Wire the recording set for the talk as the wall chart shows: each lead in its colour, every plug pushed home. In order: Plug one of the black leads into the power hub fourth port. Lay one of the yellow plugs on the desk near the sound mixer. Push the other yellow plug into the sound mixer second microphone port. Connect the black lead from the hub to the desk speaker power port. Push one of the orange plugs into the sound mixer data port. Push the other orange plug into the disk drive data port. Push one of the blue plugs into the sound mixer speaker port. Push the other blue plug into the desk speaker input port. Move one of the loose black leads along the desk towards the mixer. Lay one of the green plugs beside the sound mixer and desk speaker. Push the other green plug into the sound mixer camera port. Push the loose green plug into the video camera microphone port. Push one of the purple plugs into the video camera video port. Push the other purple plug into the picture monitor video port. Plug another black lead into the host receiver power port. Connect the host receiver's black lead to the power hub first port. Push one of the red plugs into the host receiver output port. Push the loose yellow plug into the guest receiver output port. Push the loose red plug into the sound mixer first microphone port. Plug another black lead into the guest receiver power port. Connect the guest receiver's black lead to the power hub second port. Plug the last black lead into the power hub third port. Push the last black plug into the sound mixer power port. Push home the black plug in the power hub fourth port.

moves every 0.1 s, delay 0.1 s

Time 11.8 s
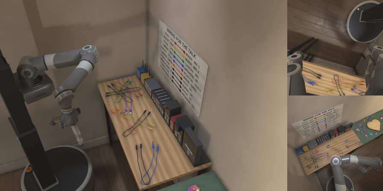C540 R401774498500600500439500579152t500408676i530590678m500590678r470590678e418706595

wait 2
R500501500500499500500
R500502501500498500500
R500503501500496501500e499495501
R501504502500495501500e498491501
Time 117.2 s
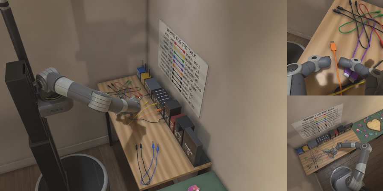C540 R459834612464567565580487558017t500479658i530625656m500519660r470625657e444722504

hold
R493505511499494500500
R487511521499489499500
R488516522499490499500
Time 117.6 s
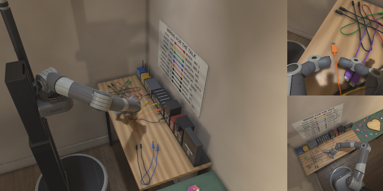C540 R456836616459568561575487565017t500479658i530625656m500519660r470625657e448724510

R491516515500493500500
R495513507500496500500
R498511502
R500507501
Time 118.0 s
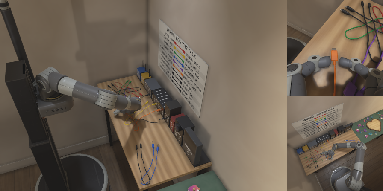C540 R453842620455568558570487570017t500479658i530625656m500519660r470625657e451729516

R500503500
hold
Rt500505500m500496500
Rt500506500m500495500
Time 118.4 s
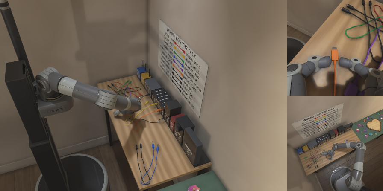C540 R453843620455568558570487570015t500480658i530625656m500518660r470625657e451729516

Rm500495500
Rt500500501m500499500
Rt500501499i500499502m500495497r500498502
Ri500498502r500495504
Rt500502498i500496504m500494497
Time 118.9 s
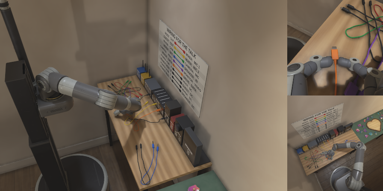C540 R453843620455568558570487570010t500483658i530625656m500516660r470625657e451729516

Rt500503498i500493506m500493497r500496504
Rt500504498i500493506r500493505
R500499500i500495504m500492496r500493506
R499488500
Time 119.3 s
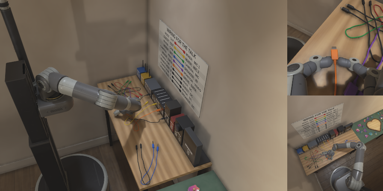C540 R453843620455568558570487570010t500482657i530619662m500515660r470622660e451729516

R498475499t500506497i500498502m500491495r500493505
R498464491500503501500i500497502m500490495r500497502
R495461481500506501500t500507497m500489495r500496503
R490472464500512500500t500507496i500497502m500488494r500492505
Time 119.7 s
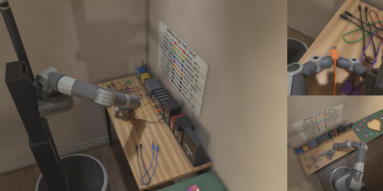C540 R453833619456568559571487569010t500482658i530615665m500515660r470614666e449721512

R486488449500518500500t500508496i500494504
R489497441500522501500i500493504m500486493
R497499441500525502500t500509495i500494504m500486492r500494503
R506500443500527501500t500508496i500493504m500487493r500492504e441496450
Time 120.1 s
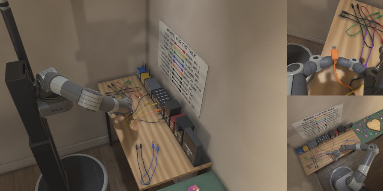C540 R449825595476569569589487544010t500482658i530607670m500515661r470606670e426708485

R513499446500528501500i500493504r500492504
R520498450501529501500r500494503
R525498455500530501500i500495503r500496502
R529497460500529501500t500510494i500496502m500484490
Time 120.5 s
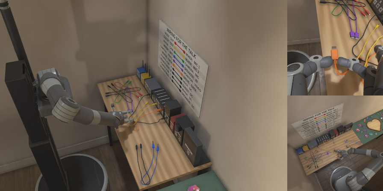C540 R455825574503568573599488507010t500483658i530601674m500515661r470598674e407708472

R534497464500529500500t500512494m500481489r500498501
R538498470500529500500t500512493m500481488
R542499476500529500500t500513493m500479488r500501500
R544499483500528500500t500513492i500501499m500479487r500502499
